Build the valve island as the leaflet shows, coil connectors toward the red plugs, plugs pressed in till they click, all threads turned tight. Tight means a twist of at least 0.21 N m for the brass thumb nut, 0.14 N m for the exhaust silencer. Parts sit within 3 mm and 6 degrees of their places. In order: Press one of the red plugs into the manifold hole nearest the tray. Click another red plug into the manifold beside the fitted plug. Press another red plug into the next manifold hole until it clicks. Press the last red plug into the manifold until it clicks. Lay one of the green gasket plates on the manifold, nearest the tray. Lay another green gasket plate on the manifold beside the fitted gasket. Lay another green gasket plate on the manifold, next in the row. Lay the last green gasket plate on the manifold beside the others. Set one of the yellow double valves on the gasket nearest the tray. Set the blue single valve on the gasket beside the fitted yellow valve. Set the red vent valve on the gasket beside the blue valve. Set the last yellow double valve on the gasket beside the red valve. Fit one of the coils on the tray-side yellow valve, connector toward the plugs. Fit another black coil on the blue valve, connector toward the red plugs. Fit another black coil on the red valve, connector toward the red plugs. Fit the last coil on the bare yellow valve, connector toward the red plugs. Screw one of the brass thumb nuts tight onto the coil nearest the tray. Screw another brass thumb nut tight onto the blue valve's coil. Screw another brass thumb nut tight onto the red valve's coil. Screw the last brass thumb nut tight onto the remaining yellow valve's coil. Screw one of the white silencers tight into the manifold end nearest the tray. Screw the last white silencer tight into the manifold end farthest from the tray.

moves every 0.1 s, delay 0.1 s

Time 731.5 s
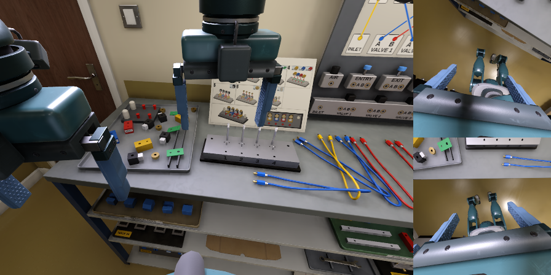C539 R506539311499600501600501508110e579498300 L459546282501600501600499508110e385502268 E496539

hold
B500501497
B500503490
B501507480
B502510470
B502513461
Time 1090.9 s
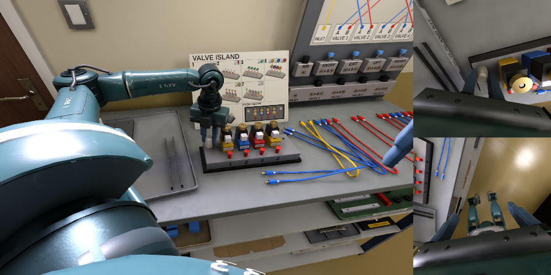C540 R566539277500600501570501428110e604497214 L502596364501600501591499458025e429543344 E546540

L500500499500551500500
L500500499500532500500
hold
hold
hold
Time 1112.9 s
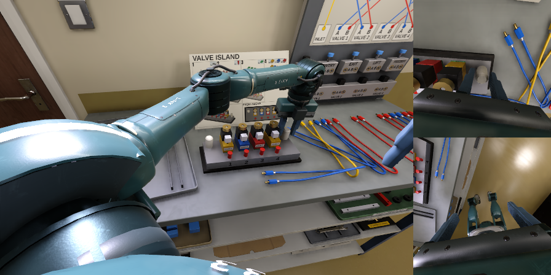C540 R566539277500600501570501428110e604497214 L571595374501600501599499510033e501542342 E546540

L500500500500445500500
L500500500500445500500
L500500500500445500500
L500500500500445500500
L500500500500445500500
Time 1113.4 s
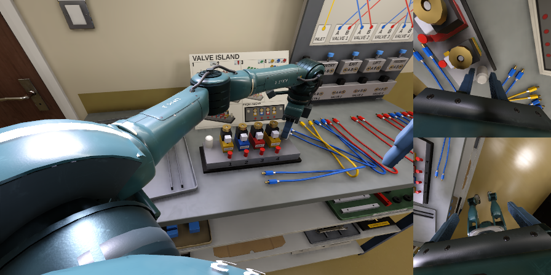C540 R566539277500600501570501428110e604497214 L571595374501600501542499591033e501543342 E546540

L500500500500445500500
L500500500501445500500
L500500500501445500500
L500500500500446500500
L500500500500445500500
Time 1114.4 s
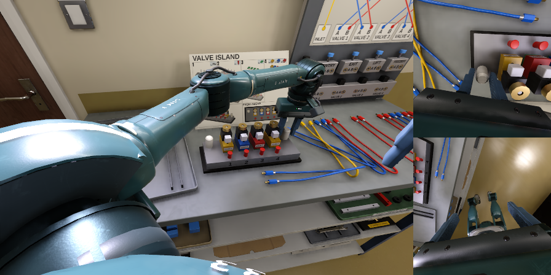C540 R566539277500600501570501428110e605497214 L571595374501600501400501494033e501543342 E546540

L500499500500445500500
L500500500500449500500
L500500500500468500500
L500500500500489500485
hold
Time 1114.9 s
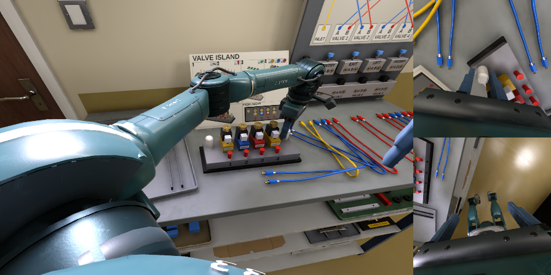C540 R566539277500600501570501428110e604497214 L571595374501600501435502424033e501544342 E546540

hold
hold
L500500500500504500500
L500500500500523500492
L500500500500543500500
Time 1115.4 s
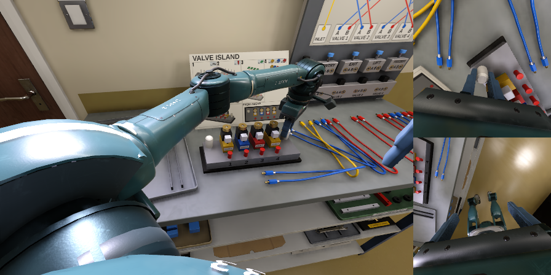C540 R566539277500600501570501428110e605497214 L571595374501600501430502429025e501544342 E546540

L500500500500553500500
L500500500500555500500
L500500500500555500500
L500500500500554500500
L500500500500555500500
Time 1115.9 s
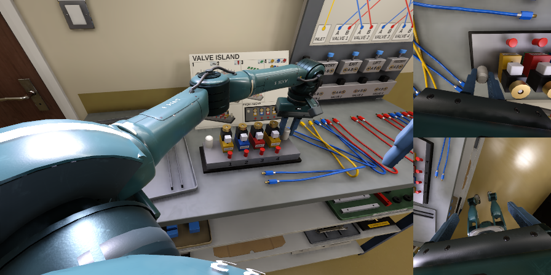C540 R566539277500600501570501428110e604497214 L571595374501600501402501519025e501543342 E546540

L500500500500555500500
L500500500500555500500
L500500500500555500500
L500500500500555500500
L500500500500555500500
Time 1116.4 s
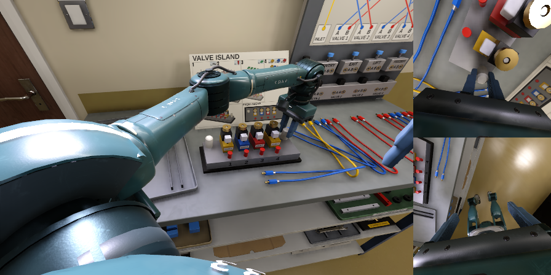C540 R566539277500600501570501428110e604497214 L571595374502600501466500594025e501543342 E546540

L500500500500555500500
L500500500500555500500
L500500500500555500500
L500500500500555500500
L500500500500555500500
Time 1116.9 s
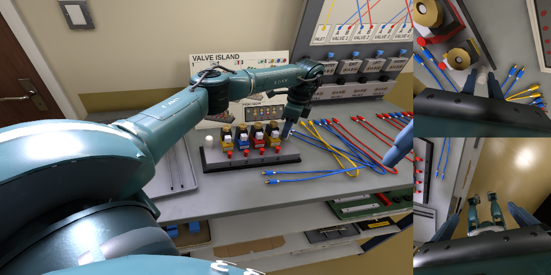C540 R566539277500600501570501428110e604497214 L571595374502600501564498577025e501543342 E546540

L500500500500555500500
L500500500500555500500
L500500500500555500500
L500500500500555500500
L500501500500555500500
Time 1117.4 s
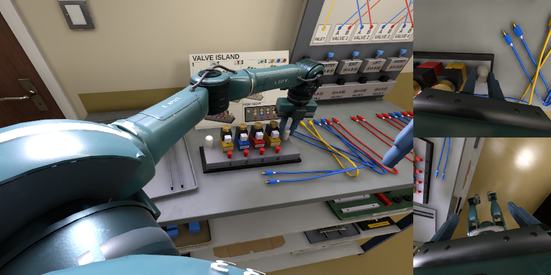C540 R566539277500600501570501428110e604497214 L571595374501600501599499485025e501542342 E546540

L500501500500555500500
L500501500500551500500
L500500500500532500500
L500500500500512500500
hold
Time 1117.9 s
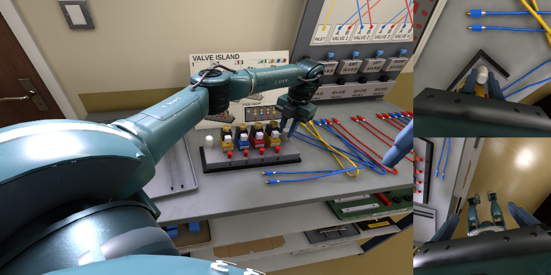C540 R566539277500600501570501428110e605497214 L571595374501600501558500419025e501542342 E546540

hold
L500500500500500500510
L500500500500500500509
hold
hold
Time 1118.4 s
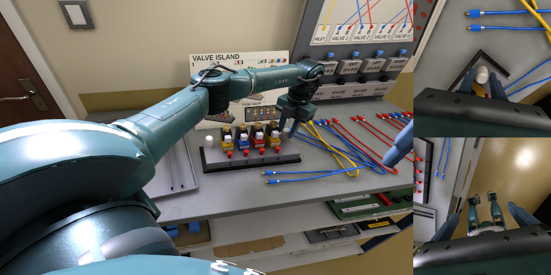C540 R566539277500600501570501428110e604497214 L571595374501600501557500418034e501542342 E546540

L500500500500496500500
L500500500500477500500
L500500500500456500500
L500500500500447500500
L500500500500445500500
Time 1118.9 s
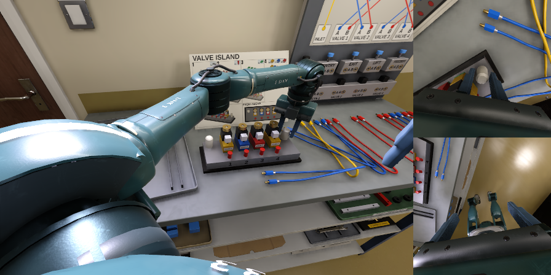C540 R566539277500600501570501428110e604497214 L571595374501600501587499450034e501542342 E546540

L500501500500445500500
L500501500500445500500
L500500500500445500500
L500499500500445500500
L500500500500445500500
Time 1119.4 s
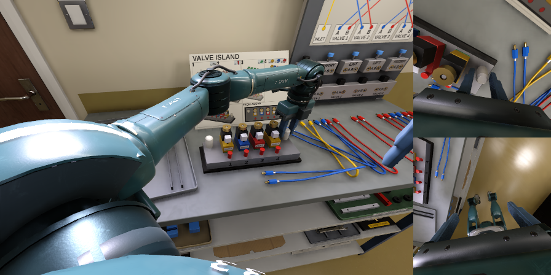C540 R566539277500600501570501428110e604497214 L571595374501600501587499549034e501542342 E546540

L500500500500445500500
L501500500500445500500
L500500500501445500500
L500500500501445500500
L500500500500445500500
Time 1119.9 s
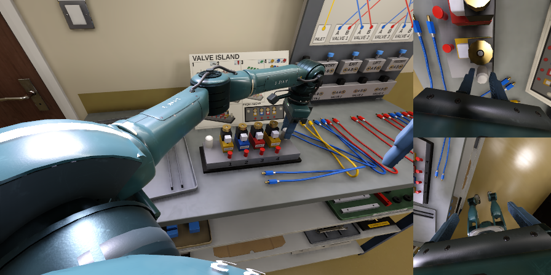C540 R566539277500600501570501428110e604497214 L571595374501600501502499600034e501543342 E546540

L500500500500445500500
L500500500500445500500
L500500500500445499500
L500500500500445500500
L500500500500445500500
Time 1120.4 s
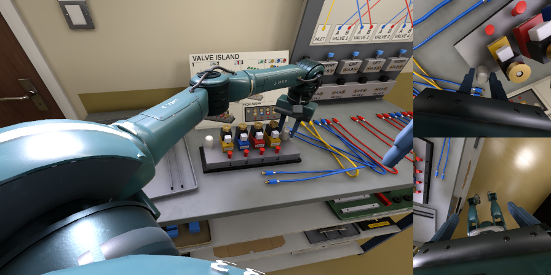C540 R566539277500600501570501428110e604497214 L571595374502600501415501553034e501543342 E546540

L500500500500445500500
L500501500500445500500
L500500500500445500500
L500500500500446500500
L500500500500449500500
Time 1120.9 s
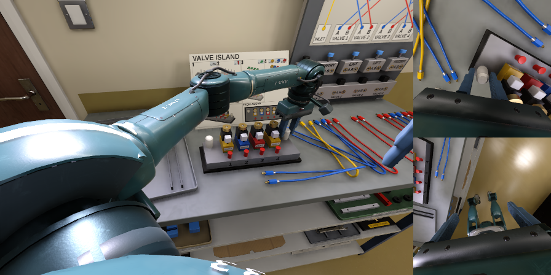C540 R566539277500600501570501428110e604497214 L571595374501600501411502454034e501543342 E546540

L500500500500468500500
L500500500500489500485
hold
hold
hold
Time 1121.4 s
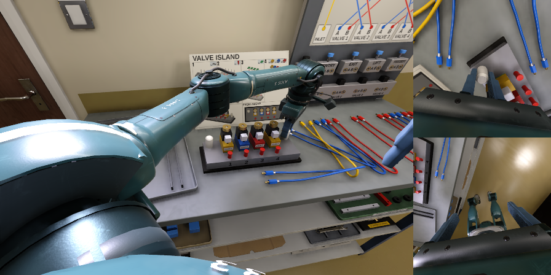C540 R566539277500600501570501428110e605497214 L571595374501600501435502424025e501544342 E546540

L500500500500504500500
L500500500500523500492
L500500500500543500500
L500500500500553500500
L500500500500555500500
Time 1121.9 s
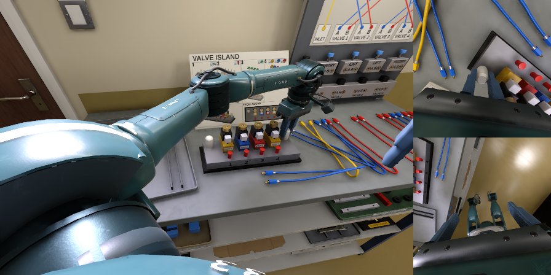C540 R566539277500600501570501428110e605497214 L571595374501600501409502459025e501543342 E546540

L500500500500555500500
L500500500500555500500
L500500500500555500500
L500500500500555500500
L500500500500555500500
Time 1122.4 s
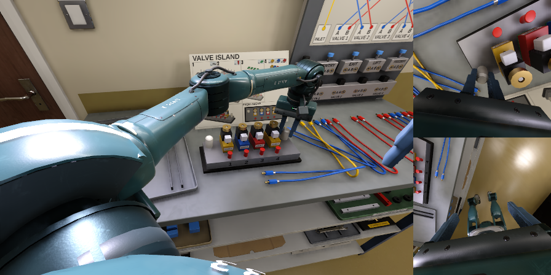C540 R566539277500600501570501428110e605497214 L571596374502600501418501557025e501543342 E546540

L500500500500555500500
L500500500500555500500
L501500500500555500500
L501500500500555500500
L501500500500555500500
